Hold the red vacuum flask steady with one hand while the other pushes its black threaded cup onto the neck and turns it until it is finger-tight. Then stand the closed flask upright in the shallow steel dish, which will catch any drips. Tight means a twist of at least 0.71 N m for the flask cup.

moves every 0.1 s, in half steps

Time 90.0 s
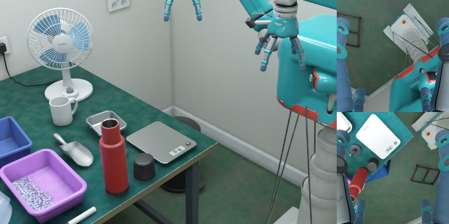C532 R510620592501600499569499428126t500427623i572500623m500572623r428500623e551592646 L575630526500600500430500571126t500573623i573500623m500427623r427500623e637591493

R502498501 L502498501
hold
R498496506499500502500
R494496513497502503500
R490496521497504503500
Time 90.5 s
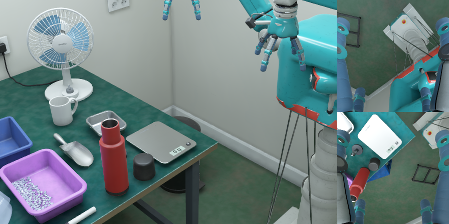C532 R509619594499600498569499427126t500427623i572500623m500572623r428500623e550592647 L575630526500600500430500571126t500573623i573500623m500427623r427500623e637591493

R488496526495506503500e503506521
R482498532493508505500e505508528
R479500540493508505500e504514532
R475504544492508506500e501518535
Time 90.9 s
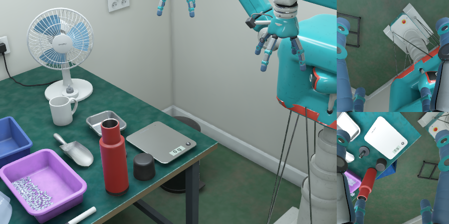C532 R504620601496600493564497424126t500427623i572500623m500572623r428500623e551594653 L575631526500600500430500571126t500573623i573500623m500427623r427500623e637591493

R472508547492508506500e499522538
R469512548490508505500e496528541
R469518548490508505500e493532542
R468526543490508505500e490538539
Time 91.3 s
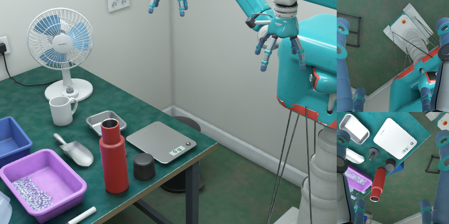C532 R497624611491599486560494420126t500427623i572500623m500572623r428500623e550600662 L575630526500600500430500571126t500573623i573500623m500427623r427500623e637591493

R464532538489506504500e487542536
R465538531490502502500e482544532
R465544520490500502500e478548526
R465548507492498503500e476548519
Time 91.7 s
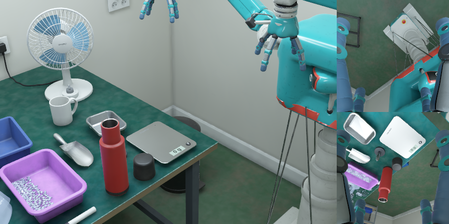C532 R489633616489597478559489420126t500427623i572500623m500572623r428500623e547610669 L575631526500600500430500571126t500573623i573500623m500427623r427500623e637591493

R467550495493496502500e470550511
R469550481493492502500e463548503
R472550465496488502500e461546493
R475546452498486506500
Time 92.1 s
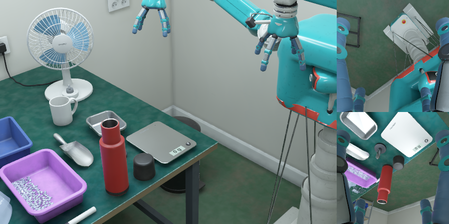C532 R483644610489596474565487425126t500427623i572500623m500572623r428500623e539621669 L575630526500600500430500571126t500573623i573500623m500427623r427500623e637591493

R480544443499484507500e462534477
R485536434501482508500e462526470
R490526426502480510500e462520462
R496520419502480510500e464514459
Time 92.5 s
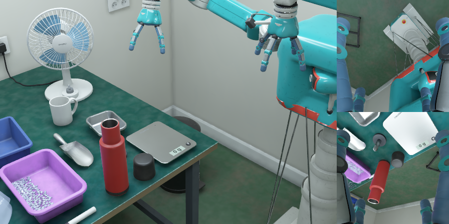C532 R479652595487595473576492435126t500427623i572500623m500572623r428500623e530627663 L575631526500600500430500571126t500573623i573500623m500427623r427500623e637591493

R501514419502480513500e469506457
R504506422504478514500e471500454
R507500424505478515500e477494456
R510494427504480517500e481488457
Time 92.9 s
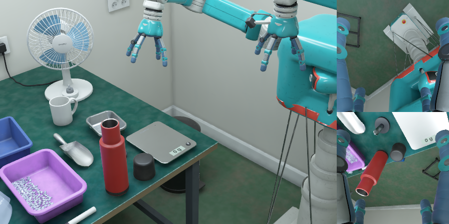C532 R480654578481595474585503448126t500427623i572500623m500572623r428500623e524627653 L575630526500600500430500571126t500573623i573500623m500427623r427500623e637591493

R514492432506482518500e484486457
R514490441507482517500e489484461
R513488448505484515500e490484462
R512486455504486514500e493484468
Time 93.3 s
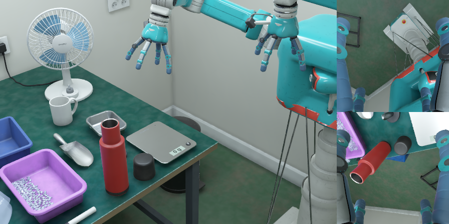C532 R482652565473593475590515460126t500427623i572500623m500572623r428500623e521624644 L575630526500600500430500571126t500573623i573500623m500427623r427500623e637591493

R513486464502488513500e497484473
R512488471504492511500e499486480
R508490478503494508500e499488483
R507492485502496504500
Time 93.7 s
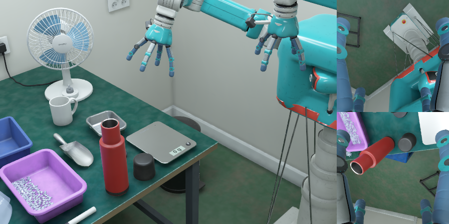C532 R484650558468592476591523466126t500427623i572500623m500572623r428500623e520621639 L575630526500600500430500571126t500573623i573500623m500427623r427500623e637591493

R504494493500498503500
hold
hold
hold
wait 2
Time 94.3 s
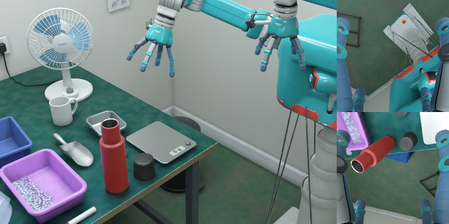C532 R484650558468591476591524467126t500427623i572500623m500572623r428500623e520621638 L575631526500600500430500571126t500573623i573500623m500427623r427500623e637591493

R503496503
R503494503
hold
hold
hold
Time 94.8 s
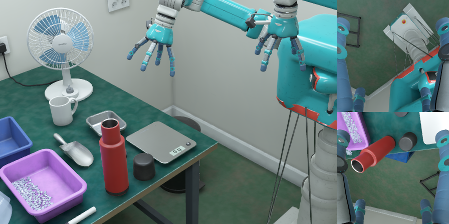C532 R485650558468591476591524467126t500427623i572500623m500572623r428500623e520621638 L575630526500600500430500571126t500573623i573500623m500427623r427500623e637591493

R502498501t500497499i503500499m500503499r497500499
Rt500488494i513500494m500513494r487500494
Rt500477485i524500485m500524485r476500485
Rt500473479i528500479m500528479r472500479
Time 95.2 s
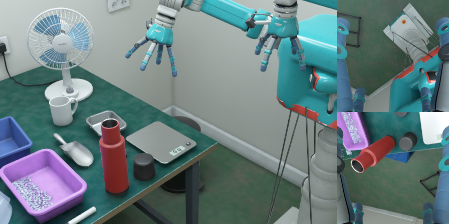C532 R485650558468591476591524467126t500416618i584500618m500584618r416500618e520621638 L575630526500600500430500571126t500573623i573500623m500427623r427500623e637591493

Rt500479481i521500480m500521480r479500480
hold
Rt500495494
hold
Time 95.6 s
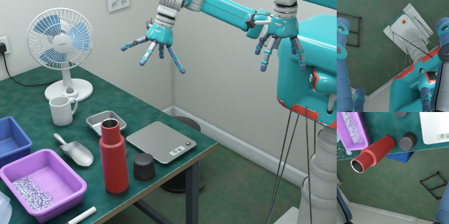C532 R485650558468591476591524467126t500400604i602500602m500602602r398500602e520621638 L575630526500600500430500571126t500573623i573500623m500427623r427500623e637591493

Rt500495495
hold
Lt500507497i507500497m500493497r493500497
Lt500518490i518500490m500482490r482500490
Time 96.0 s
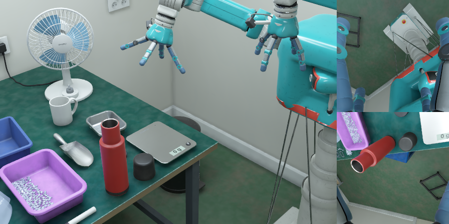C532 R485650558468591476591524467126t500396601i602500602m500602602r398500602e520621638 L575630526500600500430500571126t500574623i574500623m500426623r426500623e637591493

Lt500526482i527500481m500473481r473500481
Lt500524480i526500479m500474479r474500479
Lt500516485i518500483m500482483r482500483
Li509500490m500491490r491500490
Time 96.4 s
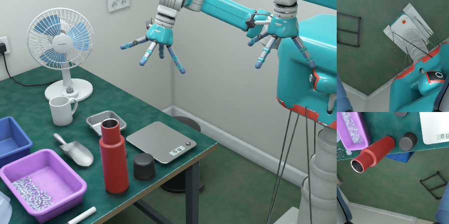C532 R485650558468591476591524467126t500396600i602500602m500602602r398500602e520621638 L575630526500600500430500571126t500601603i602500603m500398603r398500603e637591493

hold
Lt500502497
R498498499502498501500t500503503i499500501m500499501r501500501 L500500500503500500500t500498502i497500504m500503504r503500504
R487500484505488504500t500512509i491500507m500491507r509500507 L497512495511498502500t500488510i490500508m500510508r510500508
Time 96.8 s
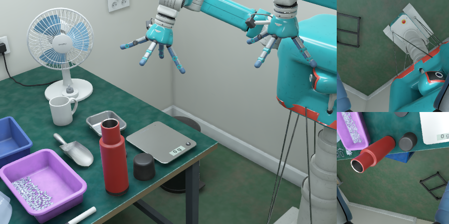C532 R485650558467591476591524467126t500396600i602500603m500602603r398500603e520621638 L575631526500600501430500571126t500604600i602500602m500398602r398500602e637591492

R475504465508478507500t500511509i492500507m500492507r508500507 L493528486524496503500t500490508i490500508m500510508r510500508
R462512443512466510500t500506503i494500504m500494504r506500504 L488548477537494503500i496500503m500504503r504500503
R451516428515456513500i499500500m500499500r501500500 L482564471544492504500i497500502m500503502r503500502
R445516423517452514500t500498496i502500497m500502497r498500497 L481574467549492505500t500503496
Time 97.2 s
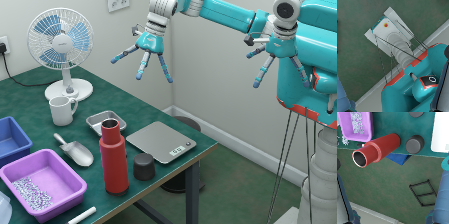C532 R476653546467591476594532493126t500408611i591500613m500591613r409500613e517622626 L572641522498597526427481566126t500593611i594500609m500406609r406500609e638601478

R443516422515450516500t500506503i514500486m500514486r486500486 L479580466550490506500t500506494i492500505m500508505r508500505
R445518420517450517500t500512509 L478588465549488508500t500495504i478500512m500522512r522500512
R443520422517450517500t500511508 L476594463547488507500t500499500i501500499m500499499r499500499
R448522429517454517500t500511507 L477592462544488507500i506500496m500494496r494500496e516600445
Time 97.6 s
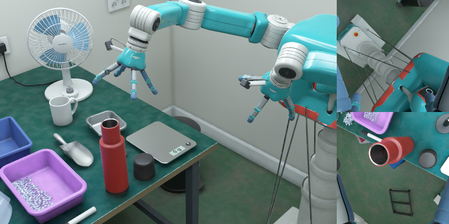C532 R463657529466591474585541532126t500417617i601500604m500601604r399500604e516626604 L566660515490581558424456548126t500592611i581500617m500419617r419500617e640622461

R454524437514458515500t500511506 L477590462540486508500t500500499e517598456
R465520451512466510500t500509505 L478592465539484510500
R475516465509476508500t500507503 L478598465541482511500
R487506481505488507500t500502500i500500501m500500501r500500501 L475598465542480513500
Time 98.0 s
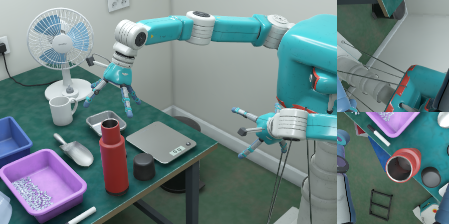C532 R455663518466590474571543556126t500428623i603500602m500603602r397500602e523630582 L561681507477558578423440522126t500592610i592500611m500408611r408500611e644646453

Rt500506501i490500510m500490510r510500510 L474598469541478514500
R500494503499500502500t500498500i495500504m500495504r505500504 L473592482541476517500
Rt500501500i488500509m500488509r512500509 L473586495541476517500
R502498501i493500505m500493505r507500505 L470574514541476517500
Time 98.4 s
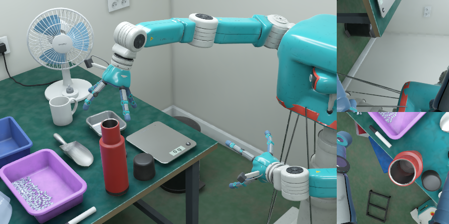C532 R454663517465590474569544558126t500429623i596500609m500596609r404500609e524630580 L554701503458528587430430488126t500592610i592500611m500408611r408500611e647674455

Rt500502500i494500503m500494503r506500503 L470560532538476517500
Rt500500501i492500504m500492504r508500504 L477540536531478513500
Rt500499500i491500506m500491506r509500506 L484526528523484510500
Rt500501500i489500507m500489507r511500507 L491512516512492508500
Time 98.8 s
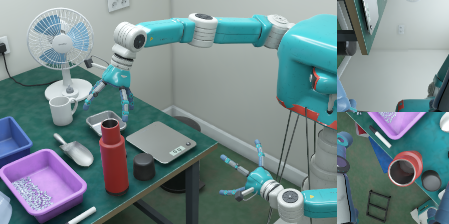C532 R454663517465590474569544558126t500430624i586500615m500586615r414500615e524630580 L548711509444502583441429461126t500592610i592500611m500408611r408500611e648693465

Ri488500508m500488508r512500508 L498502506503496503500
Rt500501500i488500506m500488506r512500506
Ri496500502m500496502r504500502
Rt500508503i476500506m500476506r524500506
